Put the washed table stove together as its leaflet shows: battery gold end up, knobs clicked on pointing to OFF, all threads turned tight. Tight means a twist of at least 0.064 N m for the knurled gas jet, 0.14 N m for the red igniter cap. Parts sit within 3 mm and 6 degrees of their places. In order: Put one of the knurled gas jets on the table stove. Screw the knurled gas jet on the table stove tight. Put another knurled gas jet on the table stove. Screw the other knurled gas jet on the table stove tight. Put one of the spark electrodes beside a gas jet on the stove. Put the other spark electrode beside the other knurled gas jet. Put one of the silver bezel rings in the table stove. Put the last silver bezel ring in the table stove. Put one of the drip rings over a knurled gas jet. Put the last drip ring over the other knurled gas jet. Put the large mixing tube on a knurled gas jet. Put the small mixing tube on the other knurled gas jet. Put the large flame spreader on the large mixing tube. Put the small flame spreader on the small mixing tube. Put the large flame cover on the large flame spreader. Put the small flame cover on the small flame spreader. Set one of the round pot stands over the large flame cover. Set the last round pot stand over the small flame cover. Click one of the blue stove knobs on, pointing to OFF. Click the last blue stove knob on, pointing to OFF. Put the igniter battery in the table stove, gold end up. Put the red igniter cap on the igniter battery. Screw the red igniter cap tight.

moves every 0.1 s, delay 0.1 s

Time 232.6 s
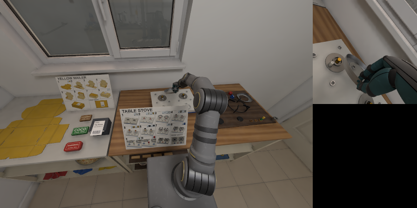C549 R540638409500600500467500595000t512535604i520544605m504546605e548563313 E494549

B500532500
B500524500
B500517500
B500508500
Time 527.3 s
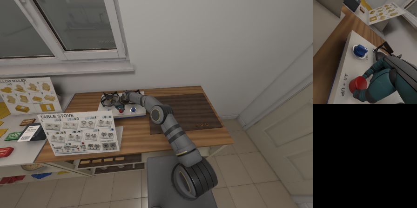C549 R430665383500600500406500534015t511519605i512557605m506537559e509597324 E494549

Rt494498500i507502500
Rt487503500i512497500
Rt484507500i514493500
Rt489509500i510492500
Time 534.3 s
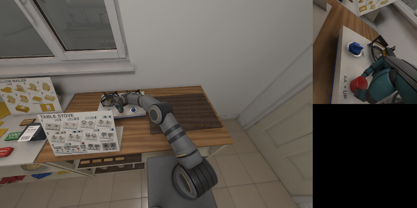C549 R430665383500600500415500552013t510522604i515557605m506537553e508590321 E494549

R501499500500504500500
R501499500500503500500
R502499501500504500500t508521494i502479493
R502499501500505500500
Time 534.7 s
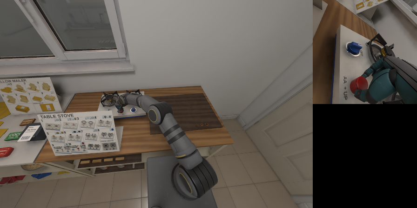C549 R430665383500600500417500556013t509521604i514557605m506537553e507589320 E494549

R502499500500507500500
R501499500500507500500t509521493
R501499500500506500500
R501499500500500500500
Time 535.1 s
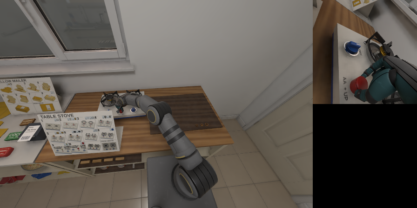C549 R430665383500600500421500561013t509522604i515557605m506537553e506588319 E494549

Rt510521493
hold
hold
Rt511521493
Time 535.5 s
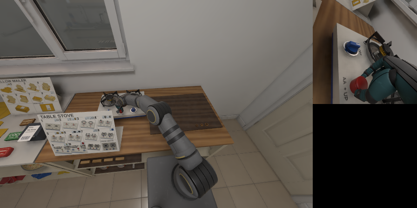C549 R430665382500600500420500561013t510522604i515557605m506537553e506588319 E494549

Rt510519494i501480493
Rt505509498i500491498
Rt499500500i500501500
Rt500499500
Rt500499500i500502500
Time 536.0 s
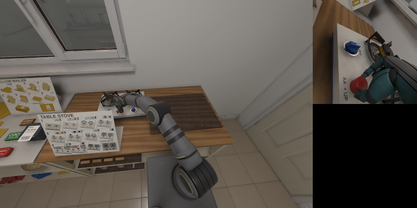C549 R430665383500600500420500561015t509520604i515559606m506537553e506588319 E494549

Rt501498500i500502500
Rt501496500i501503500
Rt502493500i499506500m500499504
Rt503495500i499504500m500499506
Ri498503500m500499507
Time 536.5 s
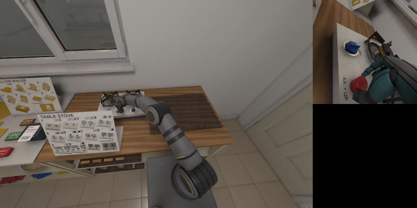C549 R430665383500600500421500561023t510515604i515564606m506537555e505588319 E494549

Rm499500505
R501491500m499500504
R501480500
R501461500t501497501i500503500
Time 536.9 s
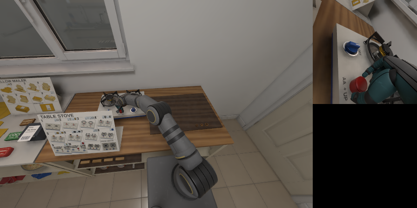C549 R430664383500600500421500561025t512513604i513565606m505536561e505587319 E494549

R501446500
R501435500t500498500
R502431500
R502430500
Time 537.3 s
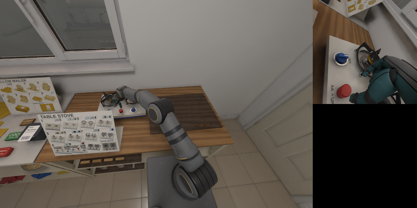C549 R430646383500600500421499561029t513511605i513568606m505536562e507580317 E494549

R501430500
R501430500
R501430500
R502436500
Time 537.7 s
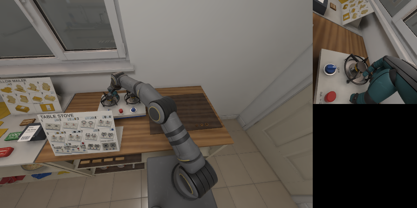C549 R430625383500600500421499561029t513511604i513568606m505536562e508574314 E494549

R502443499
R504451499
R508463498
R516478495
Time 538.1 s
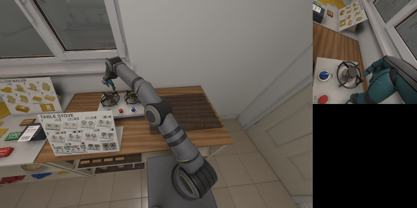C549 R430603382500600500421500561029t513511604i513568606m505536562e505577313 E494549

R522490493
R526495490
R525498490
R521513492
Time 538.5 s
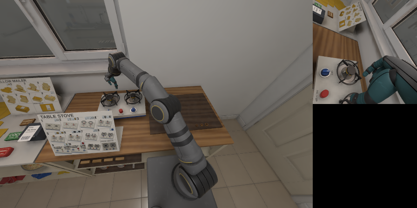C549 R436599380500600500421500561029t513511604i513568606m505536562e511569310 E494549

R516532494
R511541497
R506535498
R503521500
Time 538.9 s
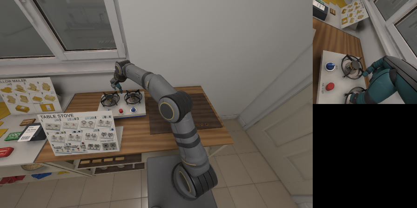C549 R442609378500600500421500561029t513511604i513568606m505536562e518561307 E494549

R501509500
hold
hold
hold
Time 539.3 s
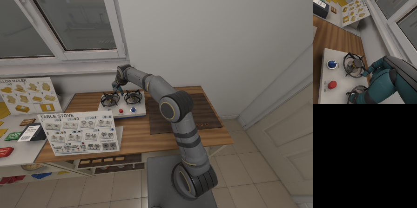C549 R442613378500600500421500561029t513511604i513568606m505536562e519561307 E494549

hold
hold
hold
hold
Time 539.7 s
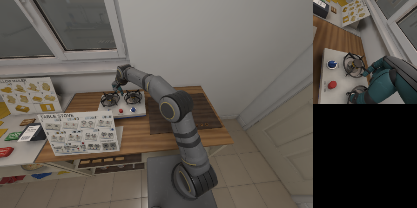C549 R442613378500600500421500561029t513511604i513568606m505536562e519561307 E494549

hold
hold
hold
hold
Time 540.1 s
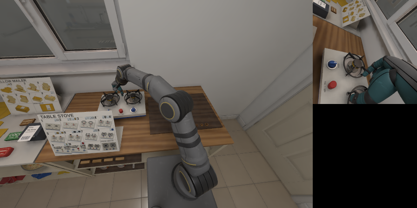C549 R442613378500600500421500561029t513511604i513568606m505536562e519561307 E494549

done
